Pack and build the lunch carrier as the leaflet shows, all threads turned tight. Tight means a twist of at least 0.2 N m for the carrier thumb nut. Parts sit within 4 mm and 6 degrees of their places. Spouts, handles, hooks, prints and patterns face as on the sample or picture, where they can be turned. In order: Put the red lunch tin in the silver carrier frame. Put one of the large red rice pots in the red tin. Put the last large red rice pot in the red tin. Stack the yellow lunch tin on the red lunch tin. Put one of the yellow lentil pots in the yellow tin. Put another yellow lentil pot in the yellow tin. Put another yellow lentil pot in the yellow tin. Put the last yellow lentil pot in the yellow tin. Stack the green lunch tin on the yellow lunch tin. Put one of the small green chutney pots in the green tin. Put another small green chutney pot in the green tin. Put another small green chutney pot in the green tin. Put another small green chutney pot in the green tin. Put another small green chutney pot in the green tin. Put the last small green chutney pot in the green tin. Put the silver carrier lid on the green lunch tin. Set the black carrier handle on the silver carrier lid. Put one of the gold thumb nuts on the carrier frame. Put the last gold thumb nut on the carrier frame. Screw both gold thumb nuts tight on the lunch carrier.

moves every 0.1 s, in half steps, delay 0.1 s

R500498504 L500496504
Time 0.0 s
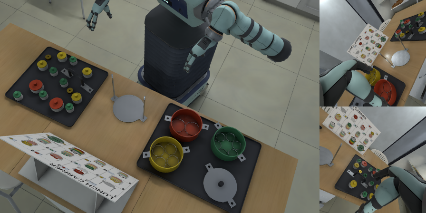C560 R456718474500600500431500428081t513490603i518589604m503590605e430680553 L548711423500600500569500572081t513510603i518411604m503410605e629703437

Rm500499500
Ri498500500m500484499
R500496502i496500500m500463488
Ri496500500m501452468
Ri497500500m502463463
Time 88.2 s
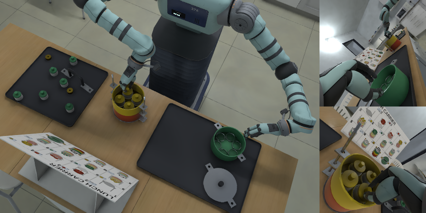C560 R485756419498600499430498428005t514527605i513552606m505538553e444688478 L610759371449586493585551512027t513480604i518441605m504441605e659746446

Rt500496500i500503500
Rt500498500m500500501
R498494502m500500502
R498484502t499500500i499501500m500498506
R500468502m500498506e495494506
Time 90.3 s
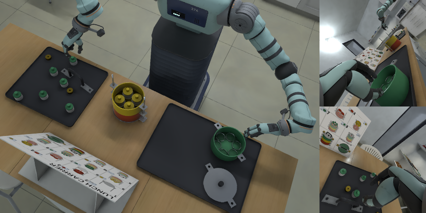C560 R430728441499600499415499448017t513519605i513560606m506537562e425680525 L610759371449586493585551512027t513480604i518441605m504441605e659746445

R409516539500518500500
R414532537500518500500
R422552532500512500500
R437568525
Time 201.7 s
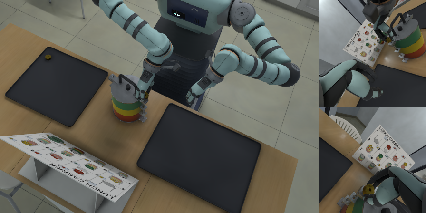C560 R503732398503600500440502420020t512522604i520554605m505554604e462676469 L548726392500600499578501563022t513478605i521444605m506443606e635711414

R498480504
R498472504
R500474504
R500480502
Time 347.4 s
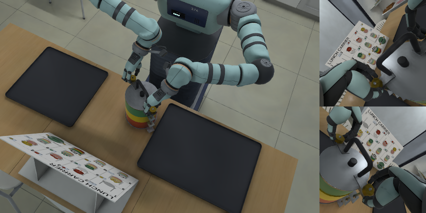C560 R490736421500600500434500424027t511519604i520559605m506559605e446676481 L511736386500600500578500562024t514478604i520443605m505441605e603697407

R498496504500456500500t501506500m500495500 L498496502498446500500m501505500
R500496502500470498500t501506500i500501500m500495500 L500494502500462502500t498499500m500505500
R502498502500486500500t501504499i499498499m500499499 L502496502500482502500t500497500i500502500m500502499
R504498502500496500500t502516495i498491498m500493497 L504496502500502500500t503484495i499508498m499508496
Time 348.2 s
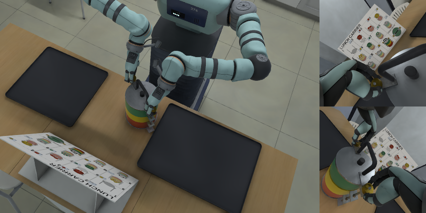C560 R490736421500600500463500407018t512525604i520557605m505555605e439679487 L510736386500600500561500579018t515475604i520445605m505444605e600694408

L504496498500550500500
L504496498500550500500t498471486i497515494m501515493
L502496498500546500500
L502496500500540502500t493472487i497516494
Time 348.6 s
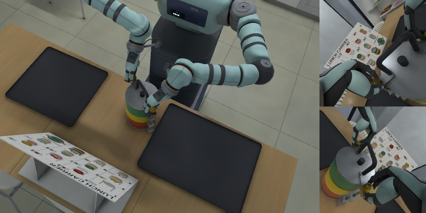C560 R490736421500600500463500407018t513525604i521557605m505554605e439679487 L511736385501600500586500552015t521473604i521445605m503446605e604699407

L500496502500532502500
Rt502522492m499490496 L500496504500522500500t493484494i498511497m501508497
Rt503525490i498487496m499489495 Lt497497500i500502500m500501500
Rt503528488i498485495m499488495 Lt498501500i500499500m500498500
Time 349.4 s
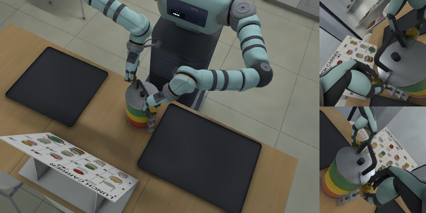C560 R490736421500600500463500407017t512525604i521557605m505553604e439679487 L511736385500600499596500529019t525475603i520442606m503444605e605702407

Rt503528488i497484495m499488495 Li500499500
Rt502520493i498488497m500492497
Rt502516495i498490498m500494498 L500498504t495502501m501500500
Rt502515495 L499496506t493502501m501499500
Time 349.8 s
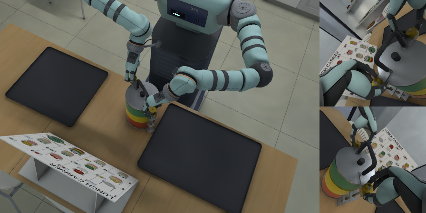C560 R490736421500600500463500407017t512525604i521557605m505553605e439679487 L511736385500600499596500529024t523478603i520440606m503442605e605703407

Rt502514496i498490497m500495498 L499496506t492502501m502499500
R502496500500508500500t502519493i497488496m500493497 Lt493498501i500505500m501504501
R502496500500526500500t502523492i497486496m500491497 L502498504t495496500i500506500m501504500
R502496500500540500500 Li500506500m500505500
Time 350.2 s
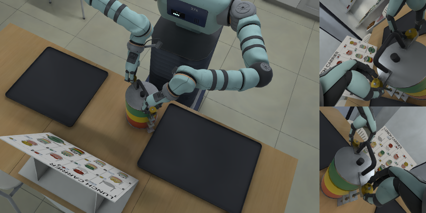C560 R490736421500600500458500409018t512524604i520556605m505553605e440678487 L510736385500600499596500529024t514479605i520443606m505443606e604702407

R504496500500548500500t504523492i498487496m500491496 Lt499496499i499502499m500502499
R502496500500550500500t507526490i498486495m499489495 Lt501484495i498507497m500508496
R502498498500550500500t509529488i497485495m499487494 Lt502475490i498511495m500513494
R502496498500548500500t511532485i497484494m499486493 Lt502477492i499510497m500512495
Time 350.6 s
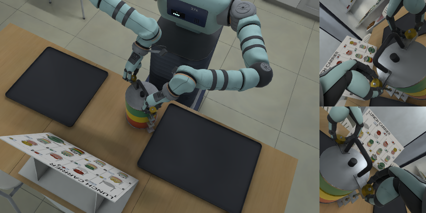C560 R491736421500600500429500430017t507525604i521555605m505553605e447675481 L511736386500600500596500529019t514476604i520446605m505444605e604702407

R502496500500546502500 Li499510497m499512495
R500496500500540502500t513532485 Lm499513495
R500496500500532500500
R500496500500522500500t509520493i497490497m500491496
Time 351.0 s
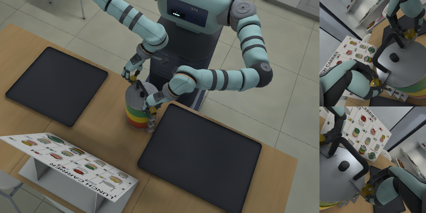C560 R491736420500600500410500456016t507525604i521554605m504553605e454673475 L511736385500600499596500529018t514475604i520446605m504444605e604703407

Rt501503500i499498500m500498500
Rt500499500i500501500m500501500
Rt500499500i500502500m500501500
Rt501499500i500502500m500502500
Rt501498500i500503500m500502500
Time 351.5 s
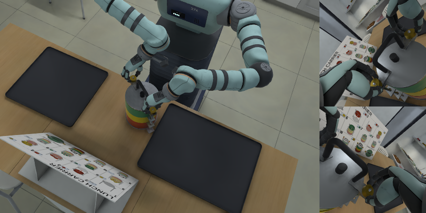C560 R491736420500600500408500462020t505522604i521556605m504555605e456673474 L511736385500600500596500529018t514475604i520447605m505444605e604703407

Rt501497500i500504500m500504500
Ri500503500
Rt501498500i500501500m500502500
Rt504499500i499500500
Rt505500500m501500500
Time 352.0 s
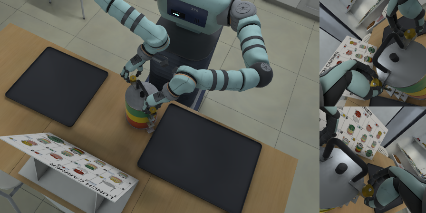C560 R491736420500600500408500462027t506519604i521560605m504559605e456673474 L511736385500600500596500529018t514475604i520447605m504444605e604703407

R500498504
Rt503500501 Lt500487496i499506498m500508497
R499496506 Lt500498500i500501500m500501500
R499496506t502500500 Lt500501500i500499500m500499500
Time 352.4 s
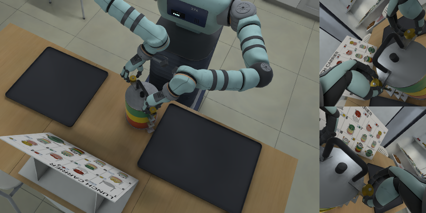C560 R491736420500600500408500462027t511519604i520559605m505559605e456673474 L511736385500600500596500529018t514476604i520446605m504444605e605703407

Lt500501500i500498500m500498500
Lt500501500i500498500m500498500
Lt500502500i500498500m500498500
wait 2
Lt500501500i500499500m500501500
L500496504t499501500
Li499498500m501501500
Lm501500500
L500496502
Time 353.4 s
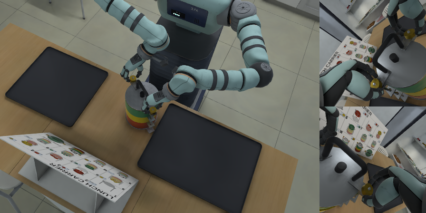C560 R491736421500600500408500462027t513519604i520559605m505559605e456673474 L511736386500600499596500529026t514480605i520442605m505441605e604702407

hold
hold
R500498502500482500500e485512504 L500496502500490500500
R500498500500458500500 L500496500500476500500
R500498500500430498500 L500498500500452500500
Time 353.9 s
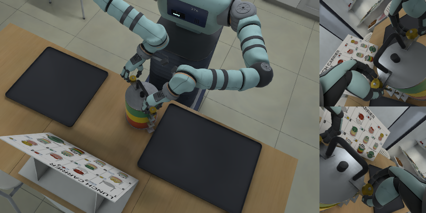C560 R491736420500600500412500452027t513519604i520559605m505559605e454674475 L511736385500600500594500534027t513480605i520441605m505441605e604702407

R500496502500406498500t500501500i500498500m500498500 L498496502500428500500t499498500i500501500m500502500
R497496506498412500500t500504500i500495500m500495500 L498496504500430500500t499495500i500504500m500505500
R498496504498434500500i500495500m500495500 L500496504500446500500m500505500
R500498502500462500500i499499500m500496500 L500496502500468500500t500499500i500504500m500503500
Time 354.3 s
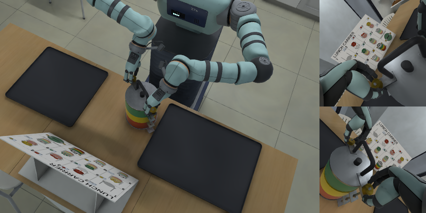C560 R490736421500600500455500411023t513521604i521558606m505556606e443677484 L510736385500600500569500573023t512479605i520443605m505443606e602696407

R502498502500486500500t500499500i499498499m500499499 Li500504500m500500499
Rt501509498i499493498m500495498 L504498500500514500500i500504500m500500499
Rt502521493i498487496m500490496 L506498501500534500500t501495499i500501500m500503499
Rt502523492i498487496m500490496 L504496500500546500500t501482495i499506498m499509497
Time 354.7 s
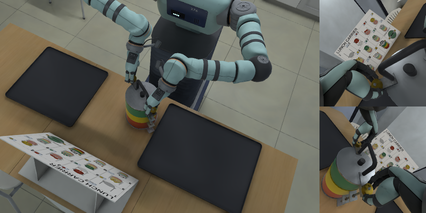C560 R490736420500600500466500406020t513523604i520557605m505554605e439679487 L510736385500600500568500573023t513480605i520446606m506443605e601695407

Ri498487496m500490496 L504496498500550500500t502471489i498512495m499515494
L504498498500550502500t503467486i498515494m499516493
L502496498500550502500t501469486i498515494
Ri498487496 L500496500500548500500t499469486i498516494
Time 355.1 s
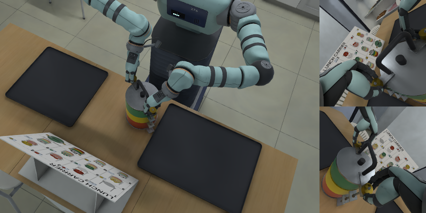C560 R490736421500600500466500406018t513524604i520556605m506553605e439679487 L511736384500600500590500544018t517476604i520445605m504446605e604700407

L500496500500544500500
L500496502500536500500t495470486
L500496504500528500500t494474489i498515495m501512495
L502496504500516500500t496489497i499506498m501505498
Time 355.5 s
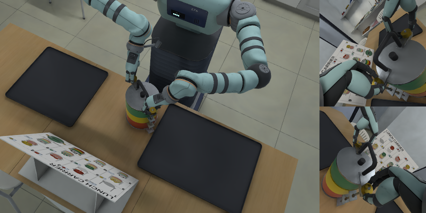C560 R490736420500600500466500406018t513524604i520556605m506553605e439679487 L510736384500600500599500516016t521475604i521446605m504447605e603704406

L502496502t499501500i500499500m500499500
Lt499502500i499498500
Lt498502500i500498500m499498500
Lt498502500i500497500m500498500
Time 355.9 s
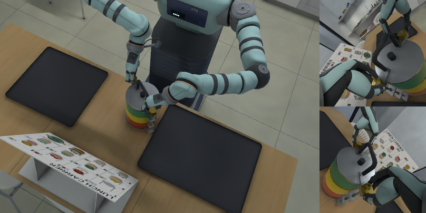C560 R490736420500600500466499406018t513524604i520556605m506553605e439679487 L510736384500600500599500511020t521477604i520444605m504445605e603705406

Rt502520493i499488497m499491496 Lt499503500i500497500m500497500
Lt499503500
Li499500500
Rt502519494m500492497 Lt496501500m501499500
Rt502518494i498489497m500493497 L502498504t495500500
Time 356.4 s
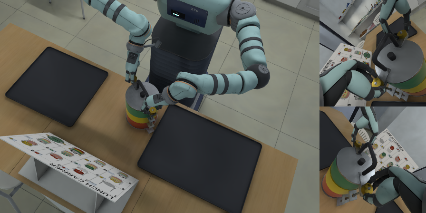C560 R490736421500600500466500406017t513524604i521556606m505552605e439679487 L510736384500600500599500511026t520480604i520441605m504442605e603705406

L501498506t494500500m501499500
Rt502519494 L501496506t495500500i500501500m501501500
R502496500500516500500t502521492i497487496m499492496 Lt497496500i500504500m501505500
R504498500500534500500
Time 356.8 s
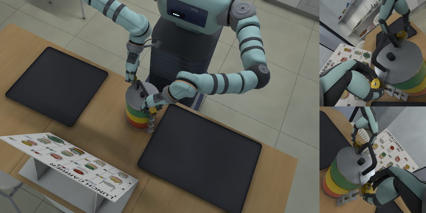C560 R490736421500600500464500407018t513524604i521556606m505552605e439679487 L510736385500600500599500511026t513480604i520442605m505442605e603705406

R504498500500544500500t503523491m500491496 Li500504500m500501500
R504496498500550500500t506526489i497485495m500489495 Li500501500m500502499
R502496498500552500500t508529487i497484494m500488494 Lt501484495i499506498m499509496
R502496498500552500500t509530486i497484494m499487494 L500498502t502477492i499510497m499513495
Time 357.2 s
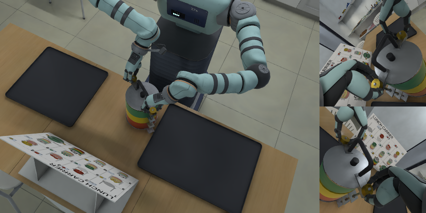C560 R491736420500600500435500424017t508524604i521555605m505553605e446676482 L510736385500600500599500511022t513479604i520445605m505443606e603705406

R502496498500548500500t510530486e533500469
R502496498500544500500 Lt503476492i499511497m500513495
R500496498500536500500 Lt502478492i498509497
R500496498500526500500t510526489i497486495m501489495 Lt503475490i498510496m500514494
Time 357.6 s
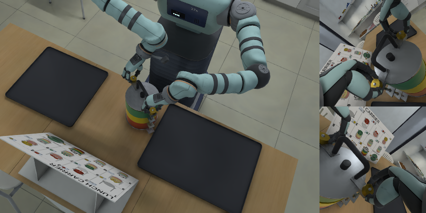C560 R491736420500600500413500451016t508525603i521555605m503552605e453674476 L510736385500600500599500511019t513477604i520447605m505445605e603705406

R500496500500516500500t504511497i499494498m501495498 Lt503472488i498512495m500515493
Rt500499500i500501500m500501500 Lt504469486i498513495m499517493
Rt500499500i500501500
Rt501499500i500502500m499502500
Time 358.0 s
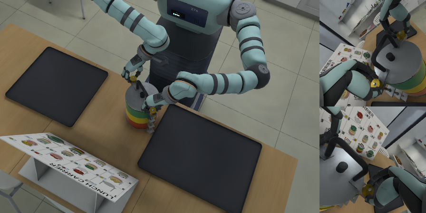C560 R491736420500600500409500459019t507523604i521556605m504554605e455674474 L510736385500600500599500511018t513476604i520447605m505445605e603705406

Rt501499500i500502500m500502500 Lt503473489i498512496m500515494
Rt501497500i500504500m500503500 Lt504472488m501516493
Ri500503500m500503500 Lt504473489m501515493
Ri500501500 Lt503475490i499511496m501514494
